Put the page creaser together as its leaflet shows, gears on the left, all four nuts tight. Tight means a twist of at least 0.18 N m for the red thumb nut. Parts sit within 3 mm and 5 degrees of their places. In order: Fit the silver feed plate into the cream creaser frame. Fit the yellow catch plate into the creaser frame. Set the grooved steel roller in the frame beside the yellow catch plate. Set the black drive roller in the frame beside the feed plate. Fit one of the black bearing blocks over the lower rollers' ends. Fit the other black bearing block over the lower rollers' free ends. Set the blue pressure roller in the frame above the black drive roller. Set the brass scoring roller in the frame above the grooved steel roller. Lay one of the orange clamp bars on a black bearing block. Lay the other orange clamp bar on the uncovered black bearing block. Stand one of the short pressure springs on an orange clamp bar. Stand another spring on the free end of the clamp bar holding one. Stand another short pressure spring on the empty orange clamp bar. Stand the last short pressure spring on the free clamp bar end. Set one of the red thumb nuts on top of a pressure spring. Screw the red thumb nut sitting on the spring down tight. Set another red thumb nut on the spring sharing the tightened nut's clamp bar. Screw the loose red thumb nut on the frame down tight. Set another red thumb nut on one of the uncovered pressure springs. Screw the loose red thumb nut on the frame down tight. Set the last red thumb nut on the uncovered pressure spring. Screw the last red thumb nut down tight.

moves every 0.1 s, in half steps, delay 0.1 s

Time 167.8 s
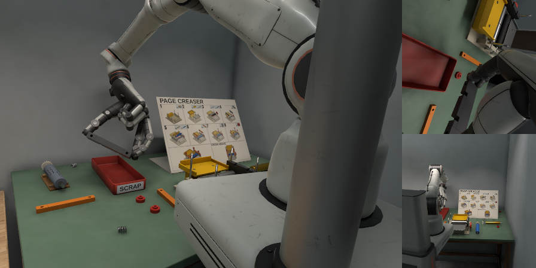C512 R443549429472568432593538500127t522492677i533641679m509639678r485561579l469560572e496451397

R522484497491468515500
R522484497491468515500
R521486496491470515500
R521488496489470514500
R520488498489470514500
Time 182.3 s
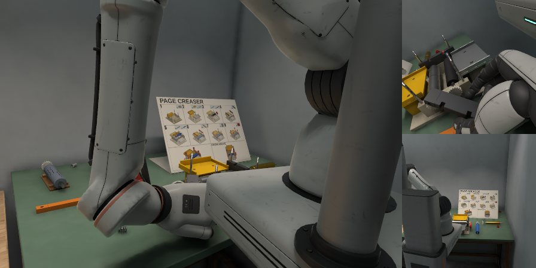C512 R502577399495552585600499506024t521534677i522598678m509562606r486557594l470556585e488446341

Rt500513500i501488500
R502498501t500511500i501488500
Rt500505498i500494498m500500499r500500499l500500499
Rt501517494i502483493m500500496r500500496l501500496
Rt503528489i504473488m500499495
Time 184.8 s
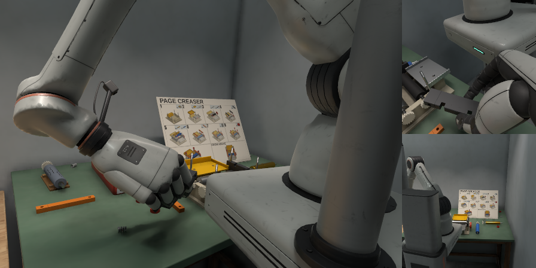C512 R489562381531575558588499453013t521543676i522590677m509564589r485561580l469559572e499433353

R471518462484532511500
R477524467486532512500
R480530474486532512500
R485538483486532515500
R492544491487528513500
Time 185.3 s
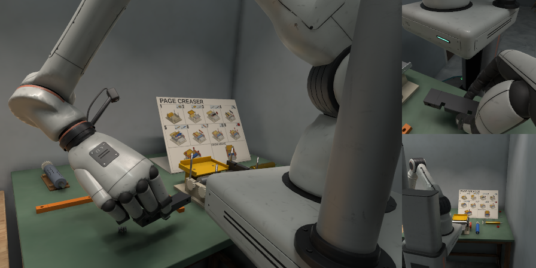C512 R482569371538585537570500429013t521543676i522590677m509564589r485561580l469559572e496436358

R498544496493518509500
R501540498496508505500
R503526500498502503500
Rt505530490r500501499
hold
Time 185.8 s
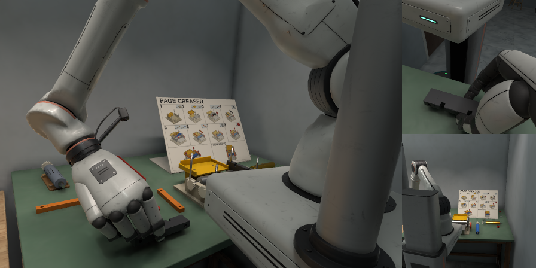C512 R482579370538588529561500421013t521543676i522590677m509564589r485561580l469559572e493441363

hold
R501502498t505536487i505466487
R501506498501502498500t505538486i505465486
R501510498504504498500
R502510501
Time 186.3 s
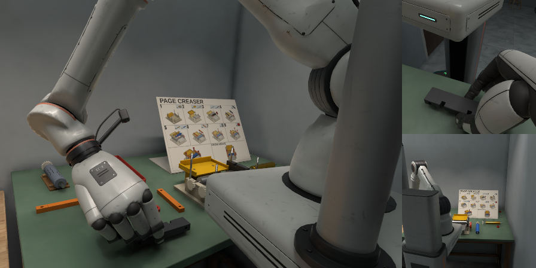C512 R482580369538588529561500420012t522543676i521590677m509564589r486561580l469559572e492441363

R502508501501502498500i507464485
R503504500501502498500
R503498500500500500500
R503498500
hold
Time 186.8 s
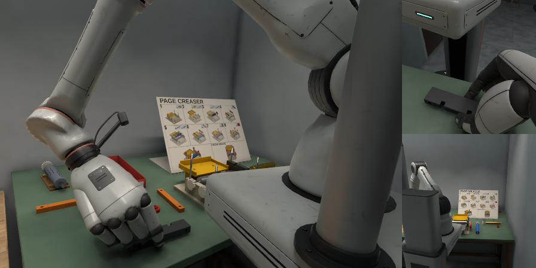C512 R482581369539587530560500420012t522543676i522590677m509564589r486561580l469559572e491443363

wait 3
Rt504536486i506465486
Rt502518495i503483495
Rt500499500i499500500
Ri499501500
Rt500498500i499501500
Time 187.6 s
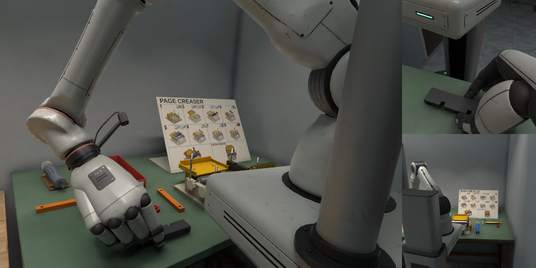C512 R482581369539587530560500420014t522542676i522592678m509564589r486561580l469559572e491443364

Rt500498500i500501500
Rt500497500i500502500
Rt499491500i500507500m500501505r500500504l500499502
Rm500500507r500499506l501497508
Ri500503500m499499508r500495507l501498505
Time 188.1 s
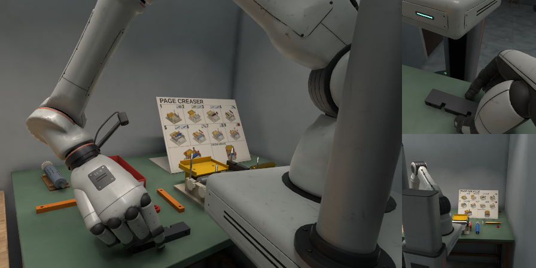C512 R482581369539587530560500420023t522536676i522598678m509564592r486561582l469558574e491443364

Rm499500508r500497508l502497505
Rr500500505l501498504
Rm500500503r500501505
Rm500500503r500500503l500500503
hold
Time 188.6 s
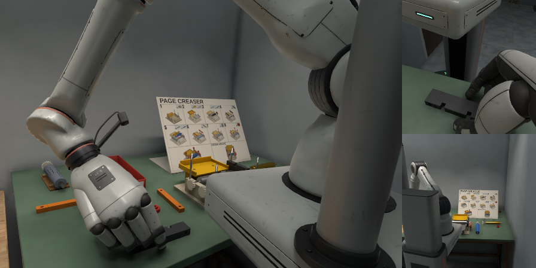C512 R482581369539587530560500420027t522533676i522599678m509563601r486558592l470554582e491443363

Rt499500501m500500502r500499502l500501502
R500496500m500499502
R498490499
R498480496t500501500m500499502
R498472496
R496468495
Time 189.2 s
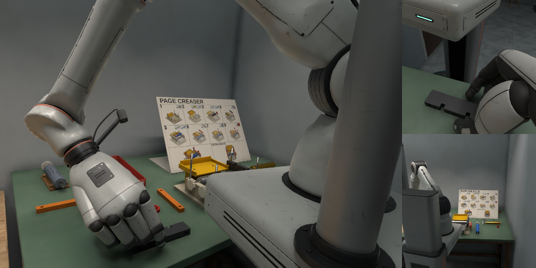C512 R481579369539587530560500420027t521533677i522599678m509562605r486557594l469555584e492442363

R496468495501502498500
R498478496
hold
hold
R502500501
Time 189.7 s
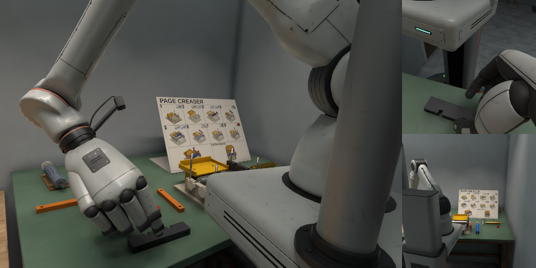C512 R480573368540587530559501419026t521533677i522599678m509562605r486557594l469555584e495438362

hold
Ri499500500
Rt500494501i500509502m500500507
Rt500479502i503522503m498509535
Rt501466501i507537501m496544563
Rt501463498i511537497m498574560
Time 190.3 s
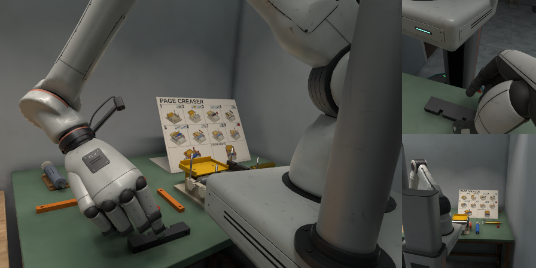C512 R480573368540587530559500419039t521526678i522610680m510562618r486557594l469555584e494439362

Rt500471496i509525496m500573533
Rm505540507
Rm503519500
hold
hold
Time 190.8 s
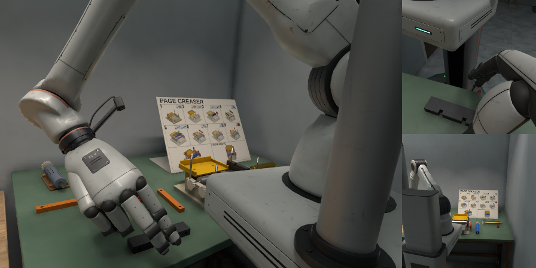C512 R480573368540587530559500419136t521485675i533647678m508644678r486557594l469555584e494439362

B499501500
B493504500
R501498498 B483510500
B473516500
B464522500
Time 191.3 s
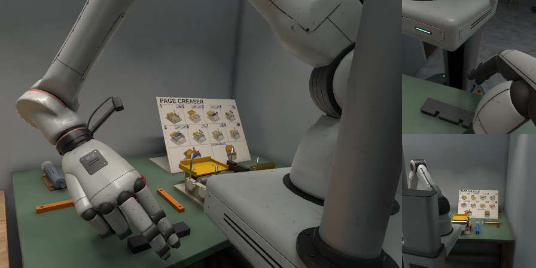C512 R480573366540587529559500419136t521484675i533646678m509649678r486557594l469555584e494439358

B457526500
B452529500
B447532500
B446533500
B446532500
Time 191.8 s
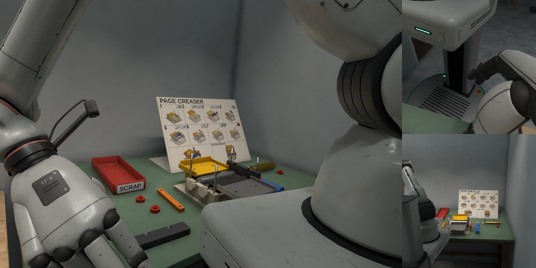C512 R477573336540587530559500419136t521484675i533646678m509649678r486557594l469555584e491439330

B448531500
B453528500
B459525500
B467520500
B476514500
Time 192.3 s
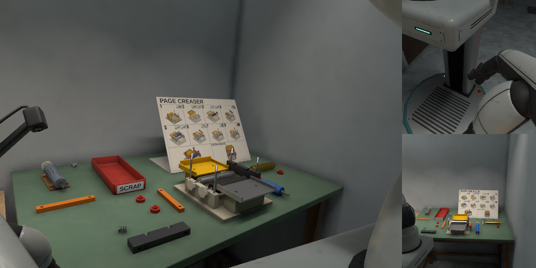C512 R474573304540587530559501419136t521484675i533646678m509649678r486557594l469555584e489439298

B487508500
hold
hold
hold
hold
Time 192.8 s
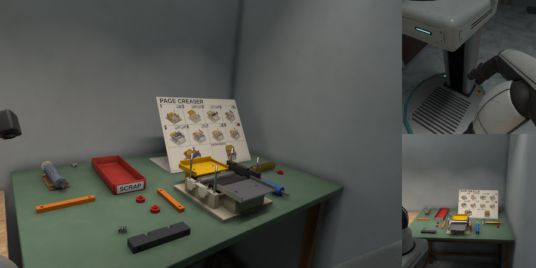C512 R473573297540587530559501419136t521484675i533646678m509649678r486557594l469555584e488439291

R502494501506504499500
R502490507514510498500
R503486512521514499500
R503482515526518500500
R502480517527522498500
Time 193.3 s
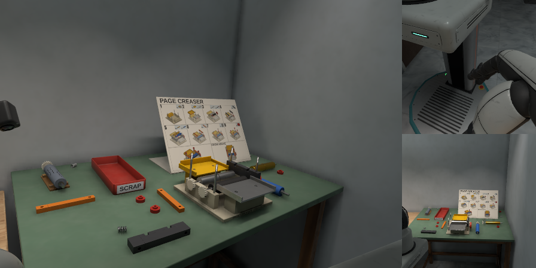C512 R473571299543583535554508416136t521484675i533646678m509649678r486557594l469555584e489438291

R502482517528522497500
R502482520530522498500
R502482517528522499500
R502484517527524501500
R502486520527524501500
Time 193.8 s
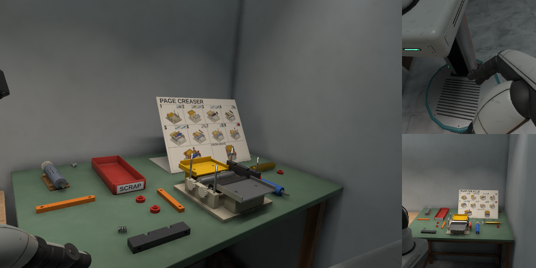C512 R474565304554571546535531411136t521484675i533646678m509649678r486557594l469555584e491435291

R502486520526524500500
R502486520526524500500
R502486520526524500500
R502488520524524501500
R501488521524526501500
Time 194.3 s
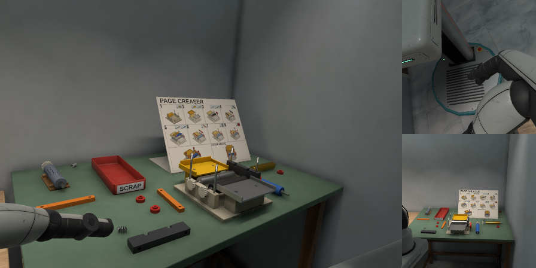C512 R475561310566558548514553416136t521484675i533646678m509649678r486557594l469555584e493434293

R501488521524526501500
R501490521524526501500
R501490521524526501500
R501490521524526501500
R503490522523526503500
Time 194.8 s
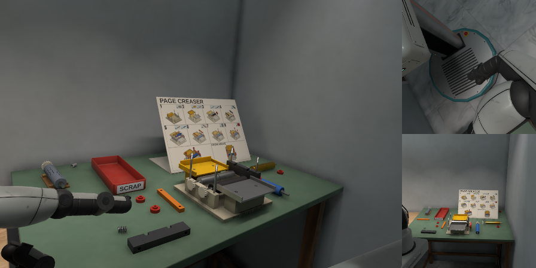C512 R475558315577548542494571430136t521484675i533646678m509649678r486557594l469555584e495432296

R503492522522526502500
R503492522523526503500
R503492522523526503500
R504492521522528502500
R503494522522528502500
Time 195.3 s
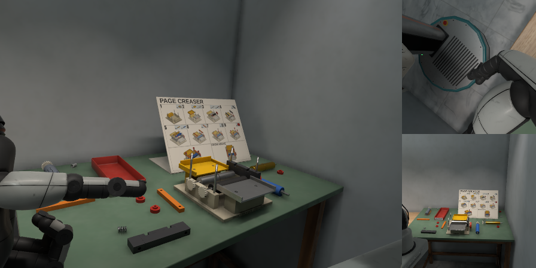C512 R476556320585542531478583449136t521484675i533646678m509649678r486557594l469555584e497431298

R504494524523526503500
R504494524523528503500
R504494524522528502500
R504494524522528502500
R504494524520528503500
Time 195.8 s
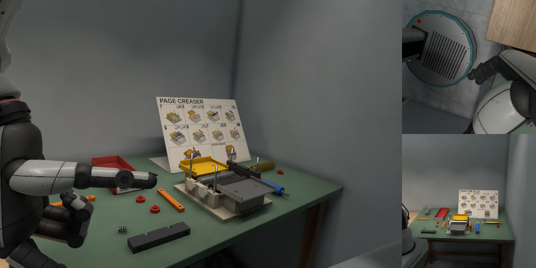C512 R477554327592538512465591479136t521484675i533646678m509649678r486557594l469555584e500430302

R504494524522528504500
R506496522522526502500
R506496522522528502500
R506496525522528502500
R506496525520528503500
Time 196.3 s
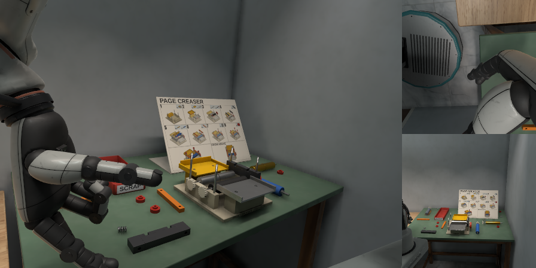C512 R478553332592539494462592509136t521484675i533646678m509649678r486557594l469555584e502429304

R507498523520528503500
R506498522522528502500
R506498522522528502500
R506498525522528504500
R507498523522528504500
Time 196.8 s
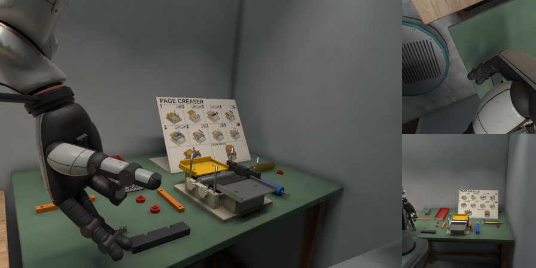C512 R479553337588543478466587535136t521484675i533646678m509649678r486557594l469555584e505428307

R507498523520528503500
R507500523522528502500
R508502522522528502500
R508502522520528503500
R508500522520528503500
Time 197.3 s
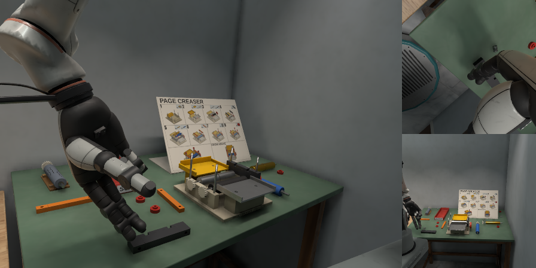C512 R480554344577552463479575562136t521484675i533646678m509649678r486557594l469555584e508427308

R508500522520528503500
R508502522522528502500
R510504523522528502500
R510504523520528503500
R508504522522528504500
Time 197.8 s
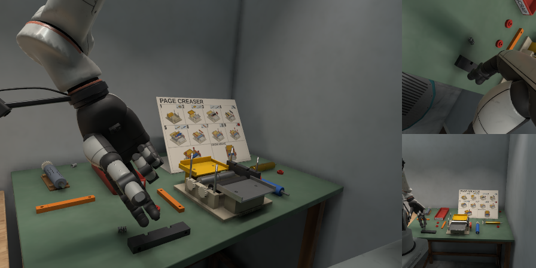C512 R481556350563562454498561579136t521484675i533646678m509649678r486557594l469555584e510426310

R508506522523526503500
R510506520522528502500
R510508520520528503500
R510508520522528504500
R510510520523528503500
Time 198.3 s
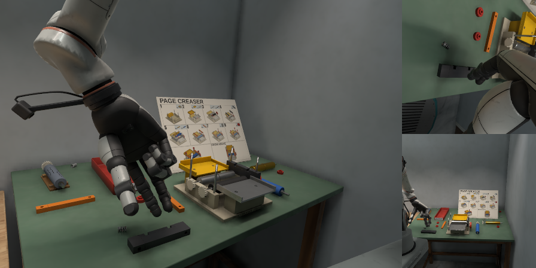C512 R482558356548574452520544588136t521484675i533646678m509649678r486557594l469555584e512425311

R508510522522528502500
R508512522522528502500
R510512520523528503500
R511512519522526504500
R508514519524526506500
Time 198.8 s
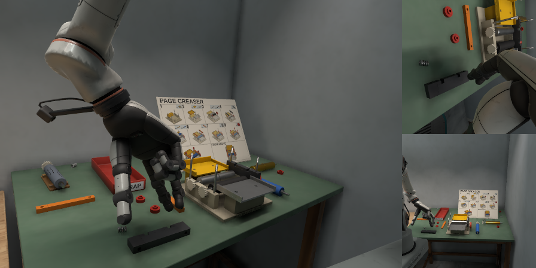C512 R483562362533585458544526586136t521484675i533646678m509649678r486557594l469555584e511426312

R508516519525526504500
R508518519523528503500
R508518519523528503500
R510520520523526503500
R509520517522526504500
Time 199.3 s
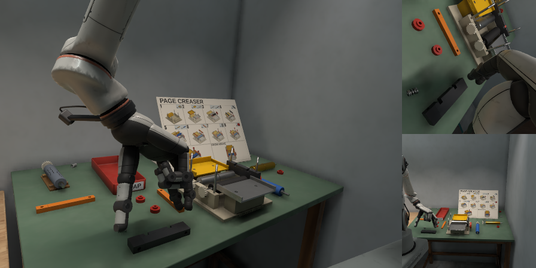C512 R484568369520594471565510575136t521484675i533646678m509649678r486557594l469555584e510428314

R508518516522524504500
R506514512518518504500
R504510508512512501500
R503504502506506502500
R503500500
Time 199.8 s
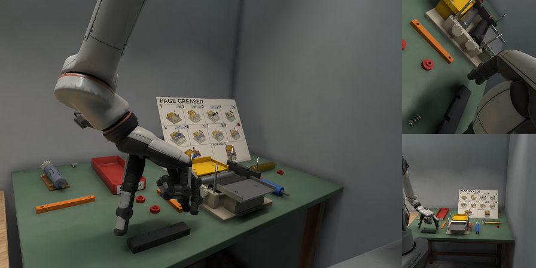C512 R485573373512598484579500562136t521484675i533646678m509649678r486557594l469555584e507431316

R503498500500500500500
hold
hold
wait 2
R504498498
hold
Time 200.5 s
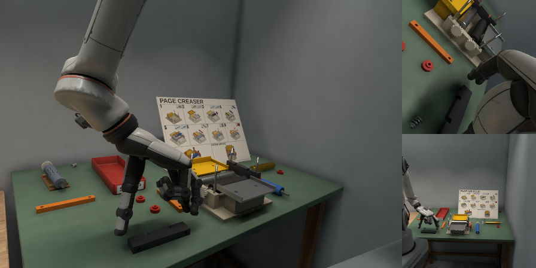C512 R485573374512598485579500561136t521484675i533646678m509649678r486557594l469555584e507431316

hold
hold
R503500500
R504504498500502500500
R504508495
R504510495500502500500
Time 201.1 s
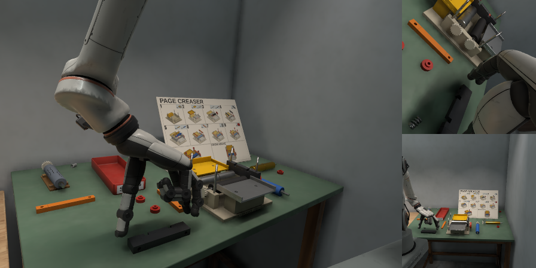C512 R485574373512598485580500561136t521484675i533646678m509649678r486557594l469555584e507431317

R502510497500502500500
R504508498
R504508498500502500500
R505510496500504500500
R502510497
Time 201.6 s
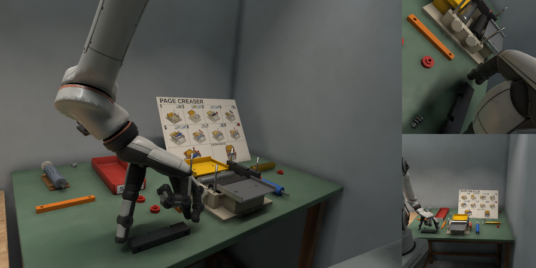C512 R485577373512598484581500559136t521484675i533646678m509649678r486557594l469555584e506433318

R502510497
R504508498
R504508498
R504504498
hold
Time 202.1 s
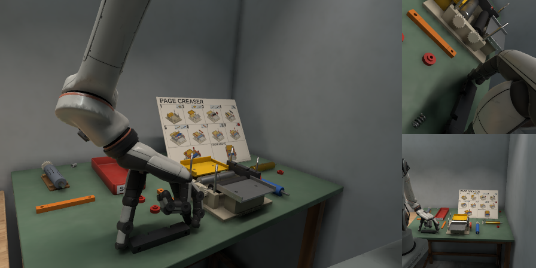C512 R486580372512598484581500558136t521484675i533646678m509649678r486557594l469555584e504434319

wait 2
R501500498
hold
R503502500
R503502500
hold
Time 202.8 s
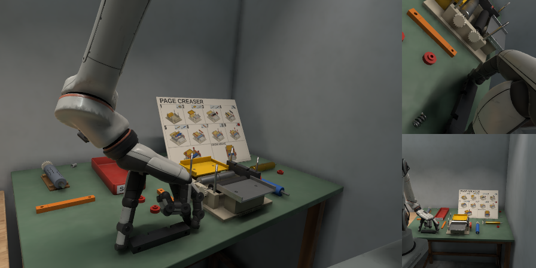C512 R486580372512598484581500558136t521484675i533646678m509649678r486557594l469555584e504435319

R501500498
Rt500510501i500495500m500495500
R503500500t500516501i500489500m500489500
Rt500514501i500498500m500488500
Rt500500501i500505499m500489500
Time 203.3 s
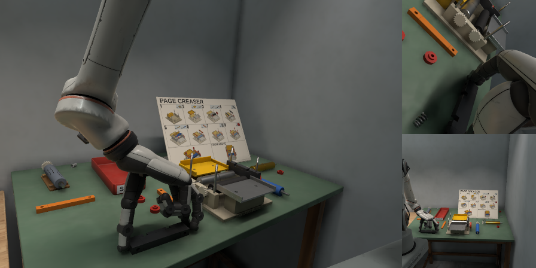C512 R486581372512598484581500558131t521491676i533642679m509644678r486557594l469555584e504435319

Rt500516503i500495502m500493501r500500498l501500499
R503500500t501534503i499487504m500487501r500500496l501501496
R503502500t502550500i499480504m500482500r500500496
Rt502545500m500479500r500500496l501501496
Ri499479504m500478500r500500496l501501497
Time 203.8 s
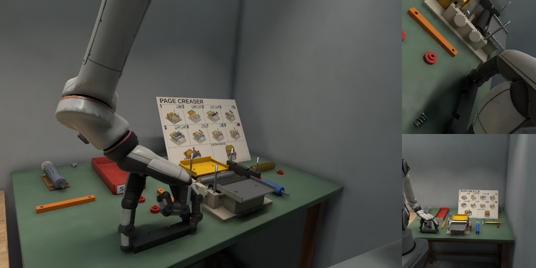C512 R486581372512598484581500558127t521495677i533644679m509642678r486557591l470556581e504435319

Rr500500496l501501497
Rr500501496l500501497
Rt501543500r500501496l500501497
hold
Rr499501496l500501497
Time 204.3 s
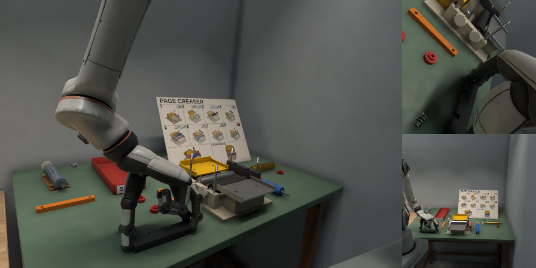C512 R486581372512598484581500558126t521495677i533644679m509642678r486558585l470558576e504435319

hold
R503494500
R501488498r500502498l500501499
R501476498
R502460501
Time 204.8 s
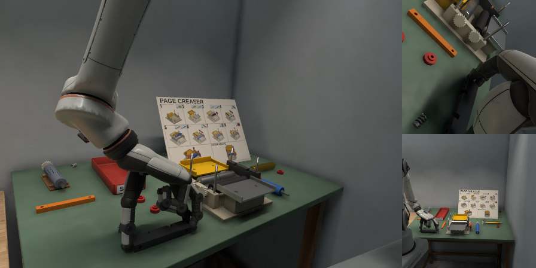C512 R486580372512598484581500558126t521495677i534643679m509642678r486559581l469559573e504435319

R504440508507504498500r499502499
R506422518516510495500
R512418524523514493500
R515422527527516491500
R515432527529516489500
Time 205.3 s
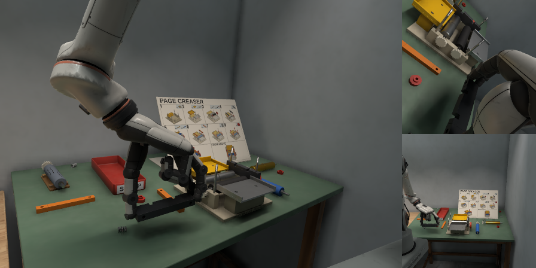C512 R487563376514599494585491552126t521495677i534643679m509642678r485561579l469560572e510428314

R515440529531518489500
R515448529531520489500
R514452531530520488500
R515460529529520489500
R515466529530520491500
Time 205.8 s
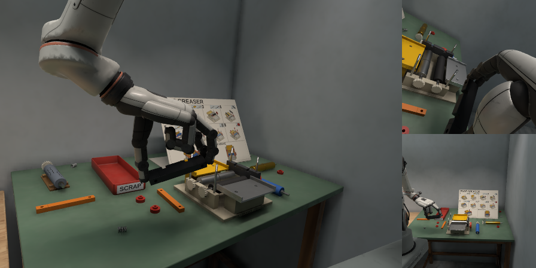C512 R491547386524595518590471532126t521495677i534643679m509642678r485561579l469560572e510427312

R515470529531520489500
R512476530531520489500
R512482530530518491500
R515484529530518491500
R515488529532520492500
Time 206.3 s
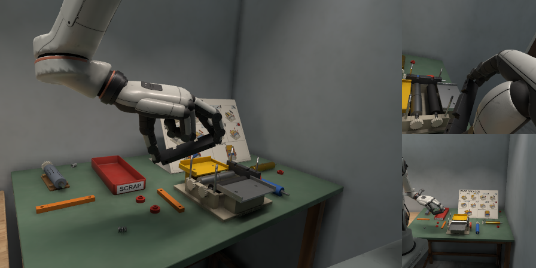C512 R495539395537585537591458505126t521495677i534643679m509642678r485561579l469560572e505433316

R513492528531520493500
R513494528532518492500
R513496528531518493500
R513500528532518495500
R513502528532518495500
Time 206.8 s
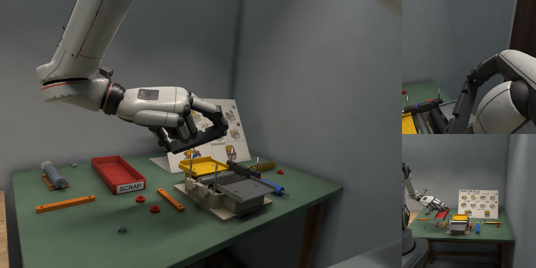C512 R499536404551569551586454476126t521495677i534643679m509642678r485561579l469560572e499443324

R513506525531516496500
R513506525532516497500
R513506525532516497500
R510508526531516499500
R512510524533514500500
